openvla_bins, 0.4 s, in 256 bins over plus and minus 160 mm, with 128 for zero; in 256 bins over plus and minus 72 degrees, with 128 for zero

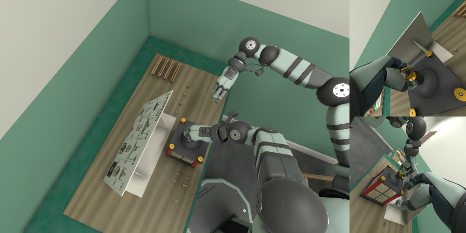R 172 -79 689, -27 58 77, -54 57 -62, 40, tips 12 13 104, 20 65 105, 5 65 105, -8 34 55. L 74 75 674, -15 36 92, 97 25 6, 23, tips 13 -21 105, 20 -57 105, 5 -55 106, -9 -33 55. Base. Camera 880, 8 -38 -92

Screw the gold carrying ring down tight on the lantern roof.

128 128 128 128 128 128 124 128 128 128 128 128 128 128 128 128 128 128 128 128 128 128 125 141 159 18 128 123 127 128 130 128 128 131 127 128 128 128 128 128 128
